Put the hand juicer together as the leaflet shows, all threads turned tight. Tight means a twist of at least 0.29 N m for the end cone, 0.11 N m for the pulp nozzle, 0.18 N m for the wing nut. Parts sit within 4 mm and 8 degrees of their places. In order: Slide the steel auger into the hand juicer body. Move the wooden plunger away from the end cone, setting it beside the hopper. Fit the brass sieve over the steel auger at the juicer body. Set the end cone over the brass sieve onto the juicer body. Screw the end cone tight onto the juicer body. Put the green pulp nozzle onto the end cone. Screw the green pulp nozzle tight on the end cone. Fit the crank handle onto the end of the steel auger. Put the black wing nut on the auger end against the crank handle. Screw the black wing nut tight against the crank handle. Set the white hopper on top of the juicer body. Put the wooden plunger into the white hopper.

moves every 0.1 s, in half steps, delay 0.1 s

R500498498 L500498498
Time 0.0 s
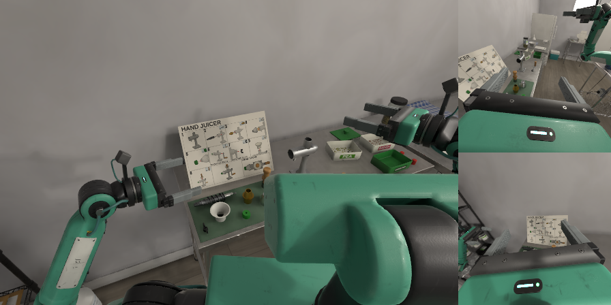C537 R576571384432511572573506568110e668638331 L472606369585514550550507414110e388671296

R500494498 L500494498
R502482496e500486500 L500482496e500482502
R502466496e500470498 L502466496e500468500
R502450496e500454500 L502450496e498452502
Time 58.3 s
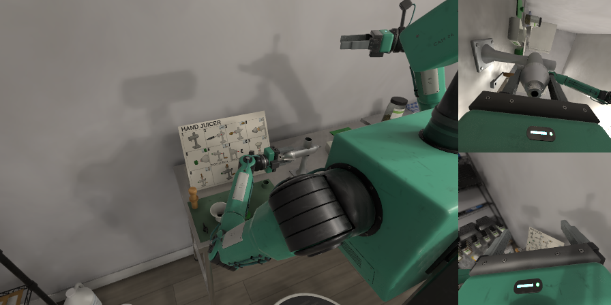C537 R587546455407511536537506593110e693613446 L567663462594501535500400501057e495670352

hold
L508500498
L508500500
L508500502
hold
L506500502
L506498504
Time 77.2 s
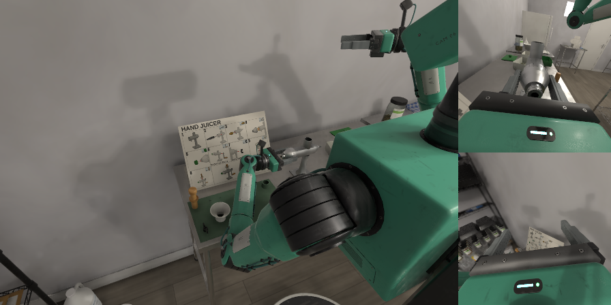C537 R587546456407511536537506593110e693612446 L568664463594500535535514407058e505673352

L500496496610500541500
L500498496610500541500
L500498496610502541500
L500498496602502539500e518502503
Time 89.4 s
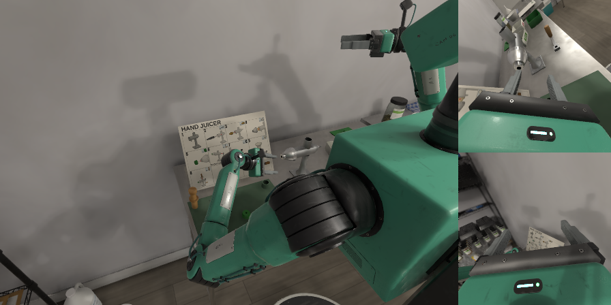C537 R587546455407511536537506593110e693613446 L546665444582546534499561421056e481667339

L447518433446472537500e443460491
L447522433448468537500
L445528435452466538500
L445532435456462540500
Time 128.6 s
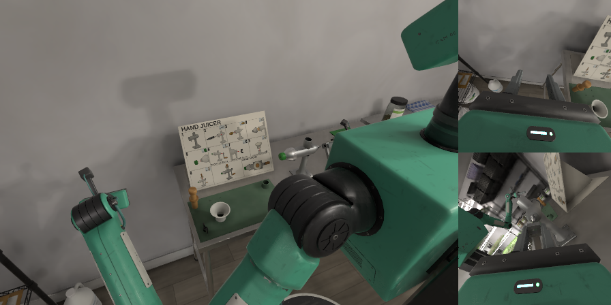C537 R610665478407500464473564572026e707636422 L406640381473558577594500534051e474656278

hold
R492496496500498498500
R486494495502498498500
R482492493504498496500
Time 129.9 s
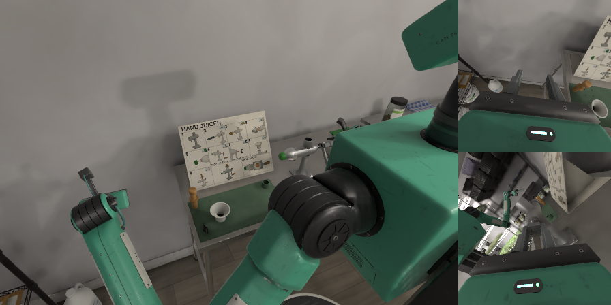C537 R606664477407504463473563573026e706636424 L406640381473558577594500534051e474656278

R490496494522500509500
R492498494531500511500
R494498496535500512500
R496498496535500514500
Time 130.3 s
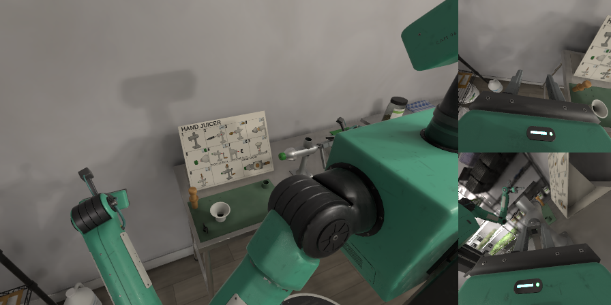C537 R603664476407504463470550581026e705637423 L406640381473558577594500534051e474656278

R498498496533500514500
R498498498531500513500
R500498498529500511500
R500498498526500509500
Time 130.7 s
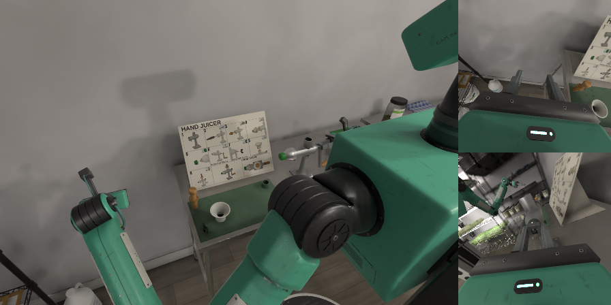C537 R602664476407504463466526590026e705639422 L406640381473558577594500534051e474656278

R502496498527500511500
R502496498527500511500
R500498496520500509500
R496498496
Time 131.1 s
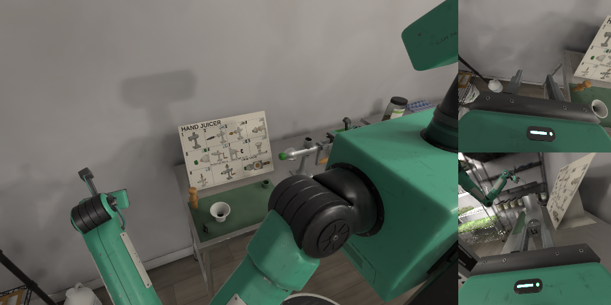C537 R602664476407505464465506593026e704641421 L406640381473558577594500534051e474656278

R494498496
R492498494
R492498494
R492498494
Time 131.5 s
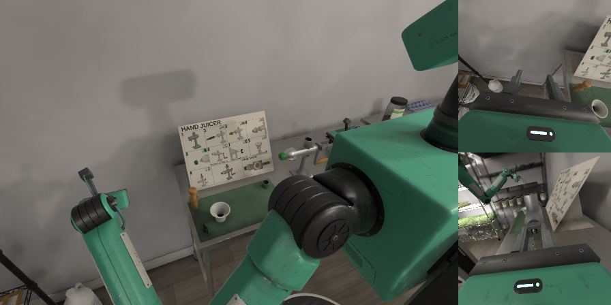C537 R601664476407504464464501593026e704642420 L406640381473558577594500534051e474656278

R488496495e498496504
R486496493
R500496498e496504500
R500496498500500500500
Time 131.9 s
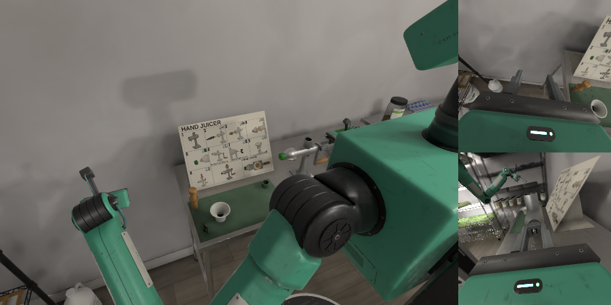C537 R601664475407505465465501594026e704641421 L407639381473558577594500534051e474655279

hold
hold
hold
hold
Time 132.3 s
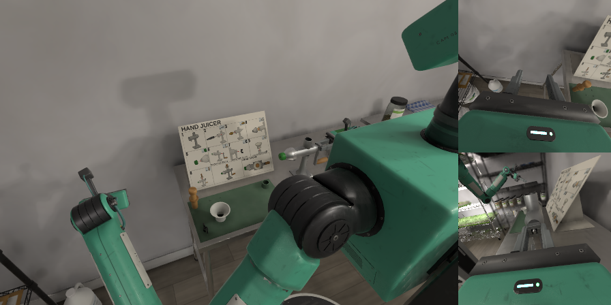C537 R601664476407505464464501593026e704642420 L406639381473558577594500534051e474656278

R496496498506500502500
R496496498516500507500
R494496498525502511500
R494498496527502511500
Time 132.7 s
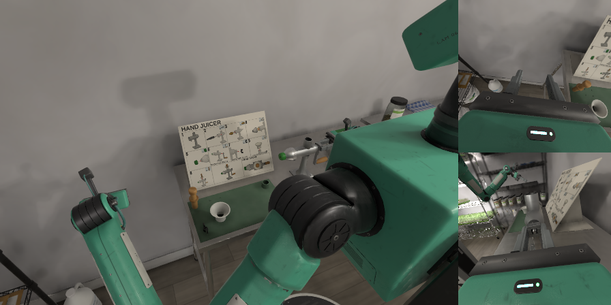C537 R601664476407505464464495593026e704642420 L406639381473558577594500534051e474656278

hold
R500496498496500498500
R498496498482500493500
R496496496476500491500
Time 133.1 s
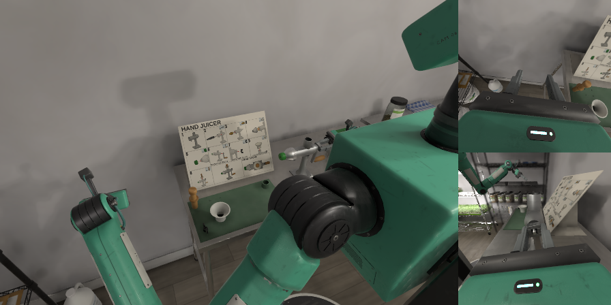C537 R600664475406505465465485593026e703643419 L406640381473558577594500534051e474656278

R496498496474500491500
R494496496471500489500
R494496496473500489500
R494498496473500489500
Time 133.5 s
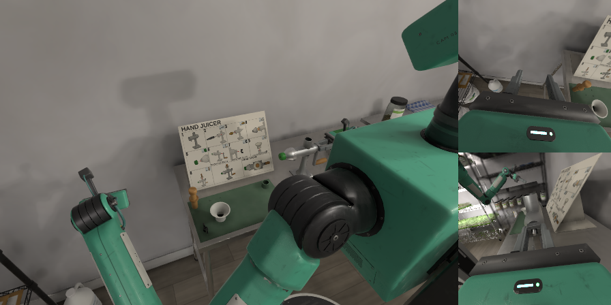C537 R599664475407505464465506593026e703642420 L406640381473558577594500534051e474656278

R494498496
R494498498504502502500
R496496498520502509500
R496496498527500511500
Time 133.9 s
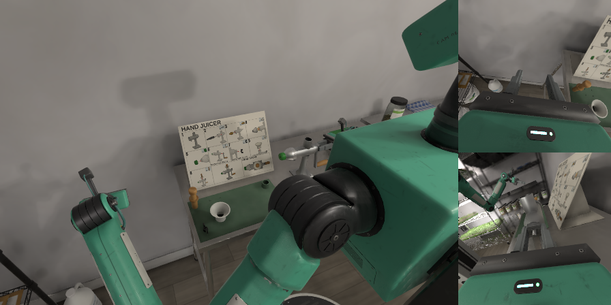C537 R598664475407505464465514593026e703642421 L407639381473558577594500534051e474656278

R496496496522500509500
R496496496512500505500
hold
hold
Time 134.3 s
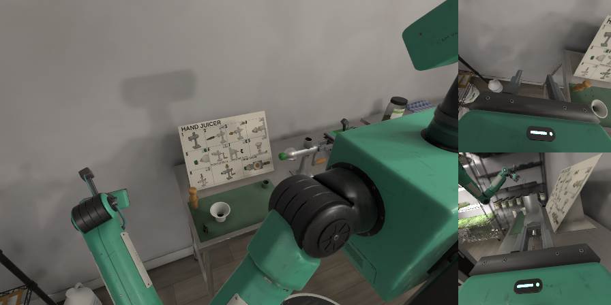C537 R598664475406505465465501594026e703643420 L407639381473558577594500534051e474656278

R500498498500500500500
hold
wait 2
R502498498500500500500
hold
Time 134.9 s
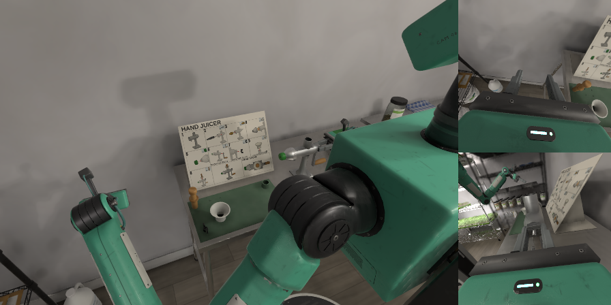C537 R598664475407505465465502594026e703643420 L406639381473558577594500534051e474656278

hold
hold
R500498498500500500524
hold
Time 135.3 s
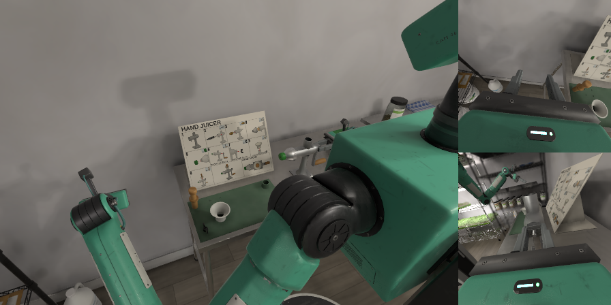C537 R598664474407505465465502594026e703643420 L406640381473558577594500534051e474656278

hold
hold
R504498500
R514498503502500502500
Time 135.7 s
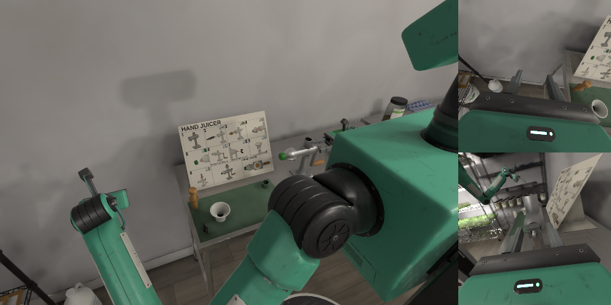C537 R598664474407505465465502594050e703643420 L406640381473558577594500534051e474656278

R526496507506500500492
R534482504518498497500
R530464497534496492500
R503442480549492488500
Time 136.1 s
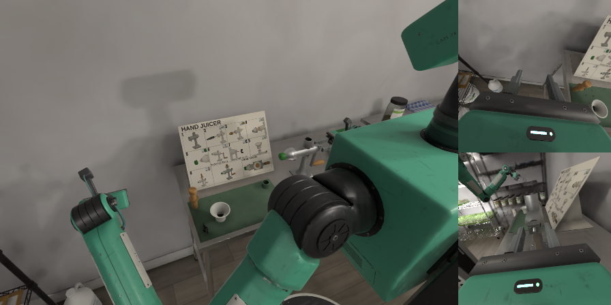C537 R602663476407507465464497593042e705641420 L406640381473558577594500534051e474656278

R474430463561490485500
R460426454567486483500
R458424454569482483500
R460424456567476481500
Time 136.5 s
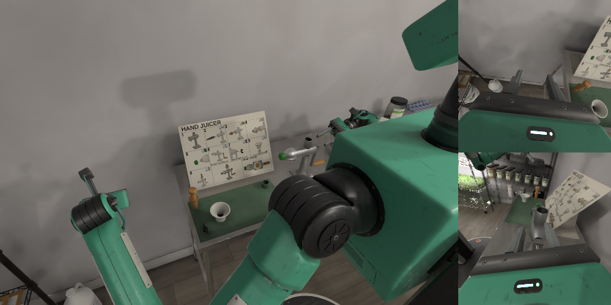C537 R598648469413535466454461579042e712629423 L406640381473558577594500534051e474656278

R462426460561474481500
R468438466551478483500
R477452473537482488500
R489472485520490495500
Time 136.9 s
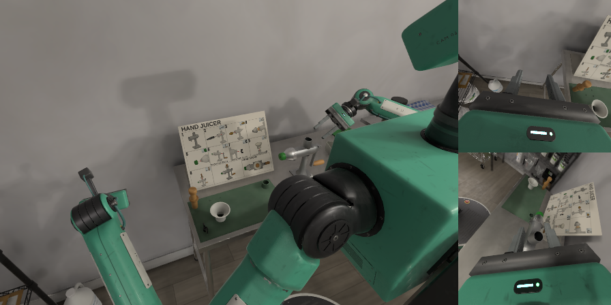C537 R591635462423556471438442552042e710622429 L406640381473558577594500534051e474656278

R498488494508496500500
hold
hold
B500500501
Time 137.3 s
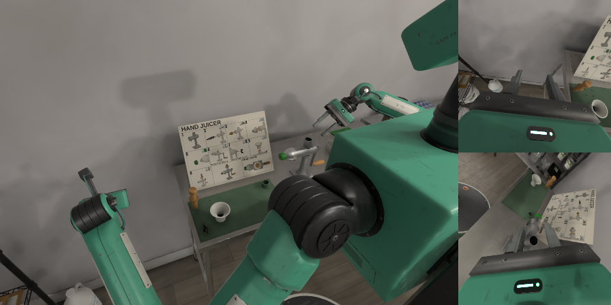C537 R589632460425561473434439544042e709621431 L406640381473558577594500534051e474656278

B501501509
B502503524
B503505542
B503507556
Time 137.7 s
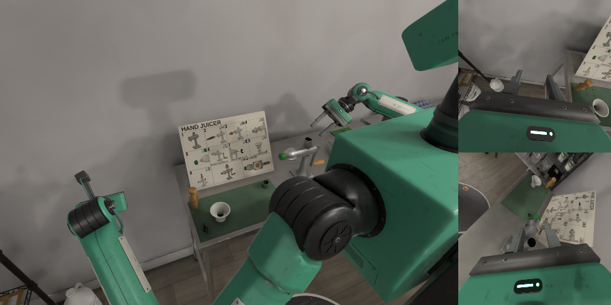C537 R585632460426561471433439542042e705621435 L405639375470558576593500536051e474656275

B504508565
B504509570
B504509570
B504508565
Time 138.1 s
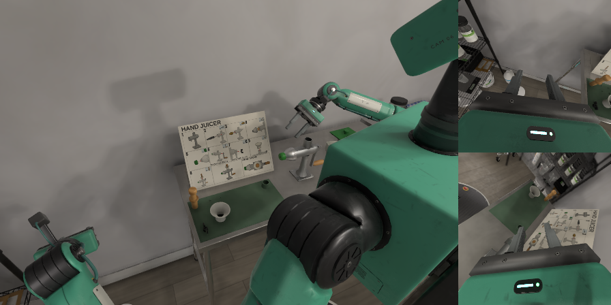C537 R557632456433561458427439529042e680621453 L394640341457558570585500552051e481656254

B504506554
B503504540
R506500502500500500500 B501503522
hold
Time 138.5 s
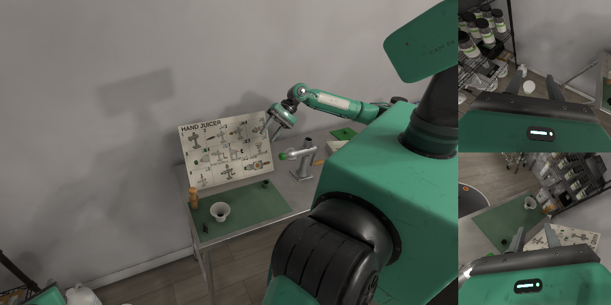C537 R532632448440561448423439517042e655621465 L391640308447558562576500565051e491656237

hold
hold
hold
hold
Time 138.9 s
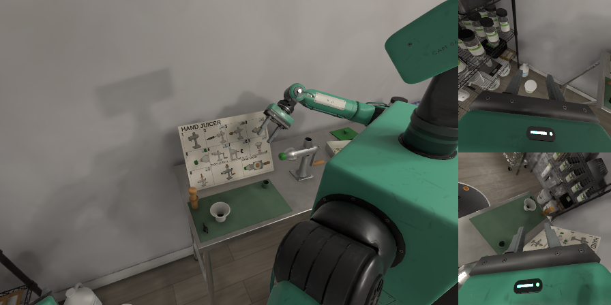C537 R531632448441561447422439516042e653621465 L391639306446558561575500566051e491656236

hold
hold
hold
R487512483504498500485
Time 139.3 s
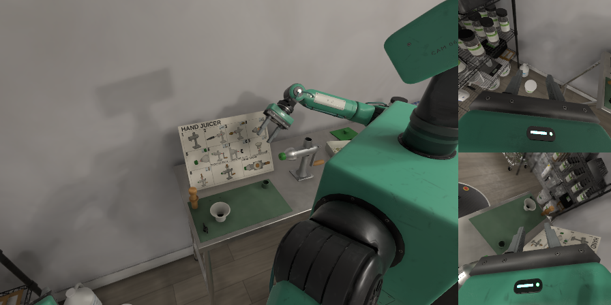C537 R531632448441561447422439516042e653621465 L391640306446558561575500566051e491656236

R468528466508496498500
R447546445512494497500
R433554433514494495500
R426554424516492495500
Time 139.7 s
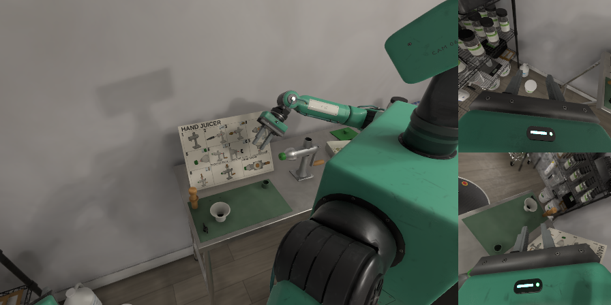C537 R521641438444566450421440509027e642627466 L391640306446558561575500566051e491656236

R426548422518492495500
R426538422518492495500
R422528420518492495500
R420524418520490491500
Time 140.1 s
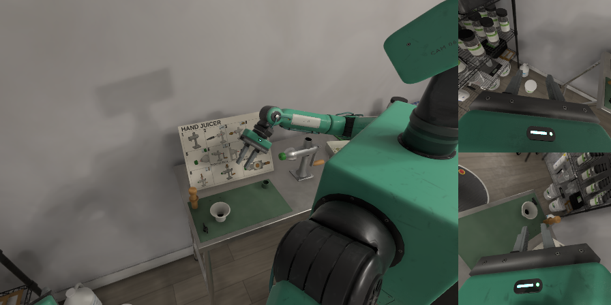C537 R507649424450573454418442498027e626631465 L391640306446558561575500566051e491656236

R422526420523490487500
R428540425527490481500
R437558431531492476500
R443574439535492470500
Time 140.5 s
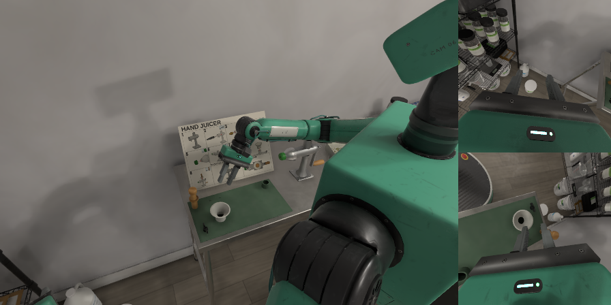C537 R490657407462585464413454482027e599632462 L391640306446558561575500566051e491656236

R449584446536492466500
R454588450536492464500
R458586452534492466500
R464570460531492472500
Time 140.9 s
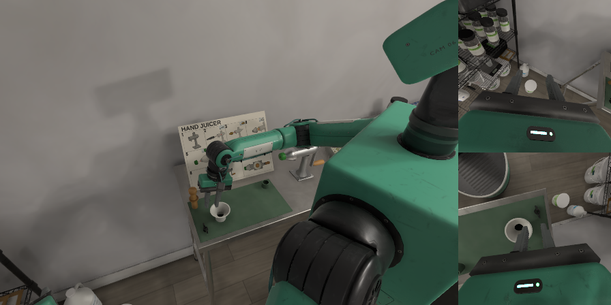C537 R478677395490599489406487467027e565628447 L391640306446558561575500566051e491656236

R475552471523494479500
R487528485513498487500
hold
hold
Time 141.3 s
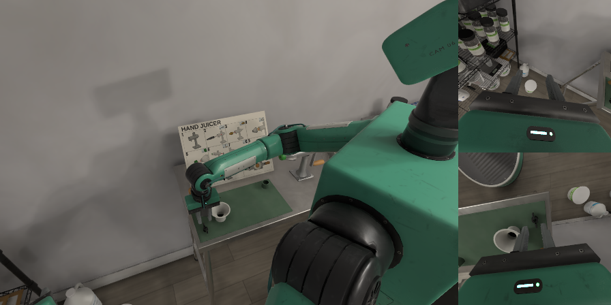C537 R474685391501600500407501464027e555626438 L391640306446558561575500566051e491656236

hold
R502520502500492502500
R500542502500486502500e506522490
R502550504
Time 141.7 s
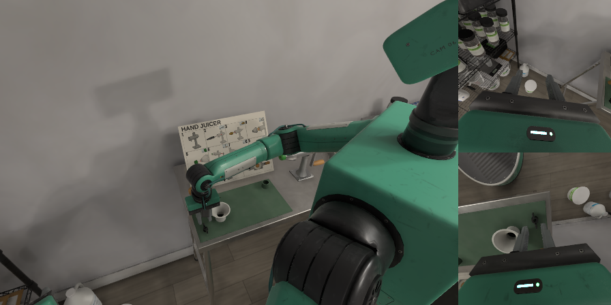C537 R474687391500600500408500461027e555627438 L391640306446558561575500566051e491656236

R502544502498496502500
R502540502
R502540500
R502526500
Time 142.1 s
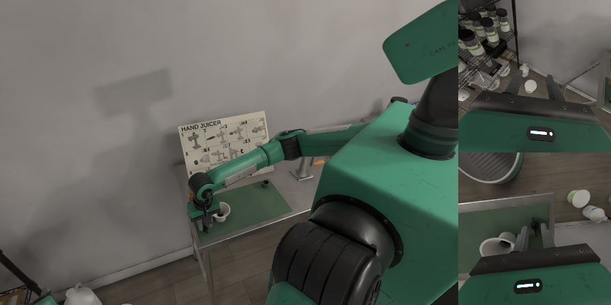C537 R474697392499600500409499458027e556631436 L391640306446558561575500566051e491656236

R502512500
hold
hold
R502498500500500500481
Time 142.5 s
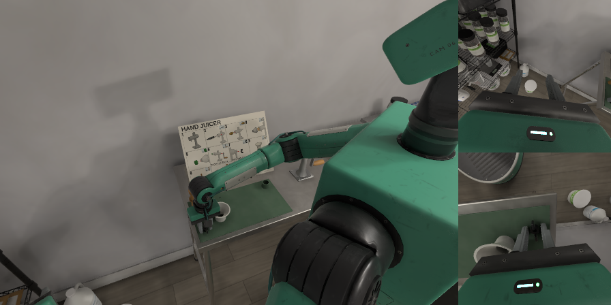C537 R474700392499600500409499458027e556633435 L391640306446558561575500566051e491656236

hold
hold
hold
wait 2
R504480500
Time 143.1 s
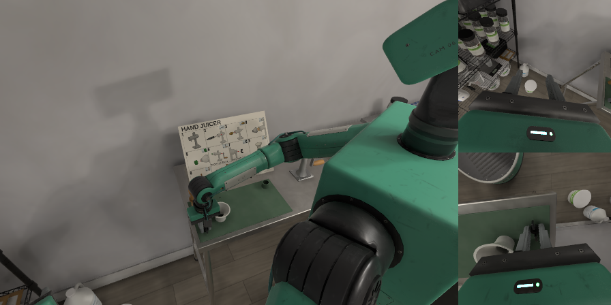C537 R474700392499600500409499458018e556633435 L391640306446558561575500566051e491656236

R504460500
R506436504500500504500
R508420508496502510500
R519406519489504525500e549486558
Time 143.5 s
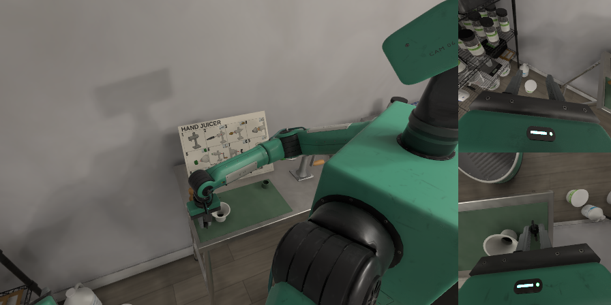C537 R474688392496600499409496458018e557628439 L391640306446558561575500566051e491656236

R530398531480508539500e586500576
R536394538476510549500e612508583
R538392542474512551500e618510572
R542398546474512551500
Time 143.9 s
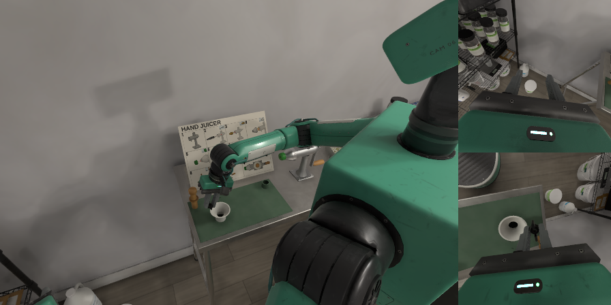C537 R481667399465592486413462468019e578629455 L391640306446558561575500566051e492656236

R549406554474512547500
R559430565476514539500
R572450575476516531500
R576456578475514525500
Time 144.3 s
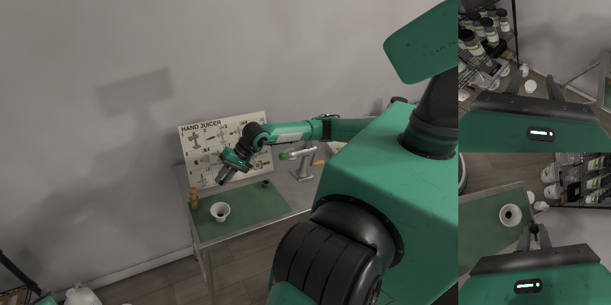C537 R490653410440577477425437482018e600631463 L391640306446558561575500566051e491656236

R576448576477512519500
R570436571481512515500
R565428565481512515500
R553434551485508513500
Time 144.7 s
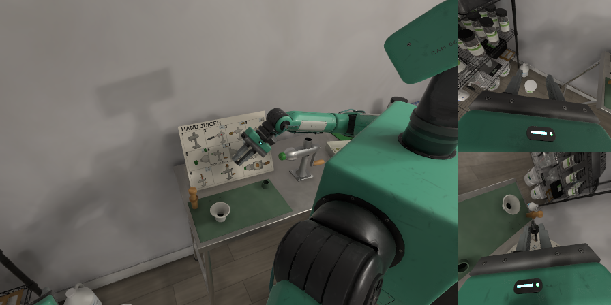C537 R505641426428564473433425500018e628628467 L391640306446558561575500566051e491656236

R540448538488506509500
R521472521
hold
R502498500
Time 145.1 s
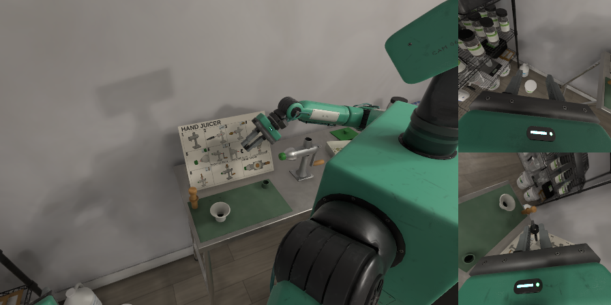C537 R512632433424558471437422508018e641623468 L391640306446558561575500566051e491656236

hold
B500500499
R504500500500500502500 B499499491
B498497476
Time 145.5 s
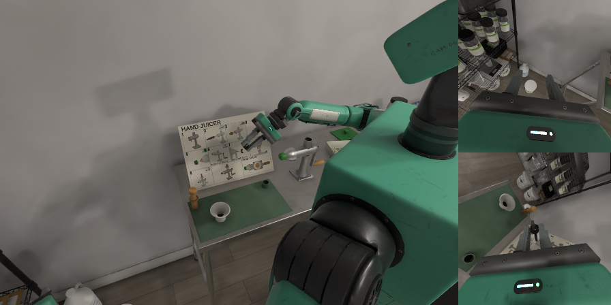C537 R512632433424558471437422508018e641623468 L391640306446558561575500566051e491656236

R504498500 B497494459
B496493445
B495491435
B495491430
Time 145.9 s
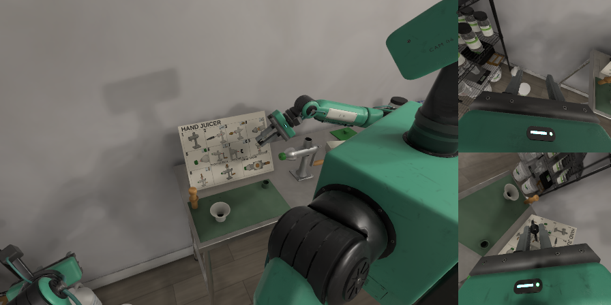C537 R529632442421558481439422516018e659623462 L393640332454558568583500556051e485656247

B495491429
B495492435
B496493445
B497494458
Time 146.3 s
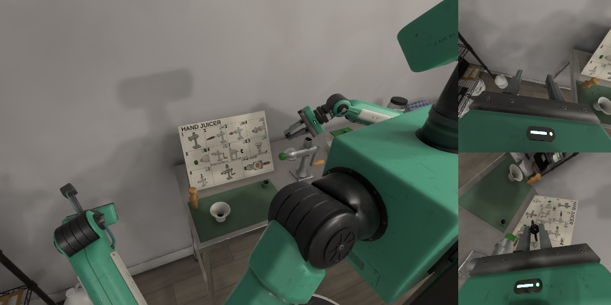C537 R558632452418558497444422527018e689623446 L403640370468558575592500539051e476656270

B498497475
hold
hold
hold
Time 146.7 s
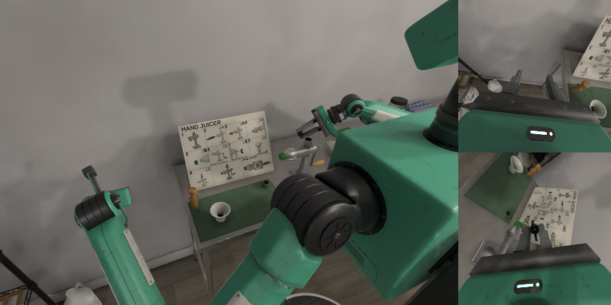C537 R567632454418558502446422531018e701623438 L408639382473558577594500533051e474656280

hold
hold
R529502489496498508500 L532502508500504500540
R557508479491494514500 L563510519498510500540
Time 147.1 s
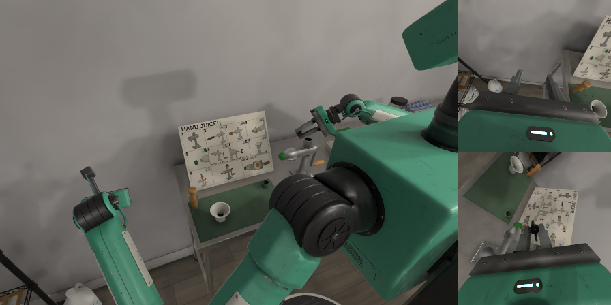C537 R568632454418557501447421531018e703623436 L409640383474558577595500532063e475656279

R591516470483488523500 L600518531498516500540
R611524471479486529500 L620522540498520500526
R612536491478486533500 L628526544496520500500
R601546517478484533500 L624526542496520500500
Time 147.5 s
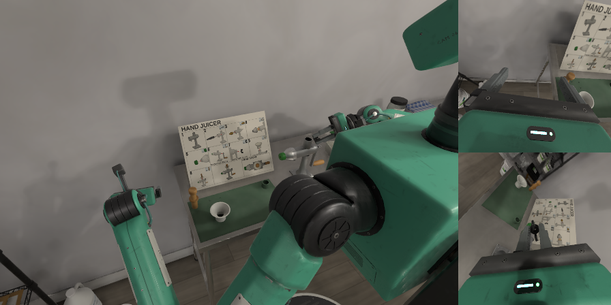C537 R586636449410542490457418537018e719619423 L428644389482559579598500522110e479658278

R586556546478484533500 L624528544496522498500e522520509
R573560564478484531500 L626528544498522498500
R558564579481486527500 L626528544498522498500
R546568588483486525500 L628528542498522498500
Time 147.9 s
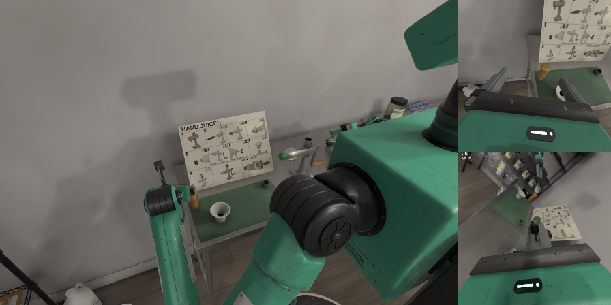C537 R603648459405519475471416546018e725625411 L454650398494561579600501508110e484662279

R537568592485486521500 L628526542498522498500
R528566589485488519500 L628526542498522500500
R507546560489490513500 L628526542500522500500
R483524523494494506500 L628526542500522498500e530530545
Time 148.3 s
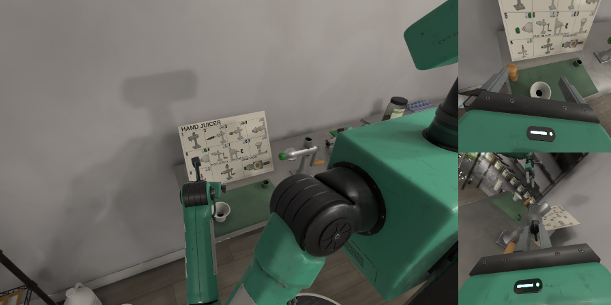C537 R612662478406501467480418553018e710640416 L481656408506563578600500492110e488666284

R480506501 L628526540500522498500e535534550
L628526538500522498500e537532554
R498500496 L628526540500522498500e539530554
L628526542500522498500e543528556
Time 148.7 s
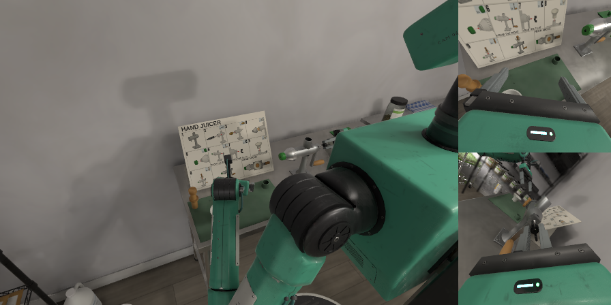C537 R609664479406499465480418554018e704644419 L508662416518563576597499477110e495673293

L626526542502522498500e547526556
L626528542502522498500e549526556
L626526540502522498500e551522556
L626526540502522498500e553518555
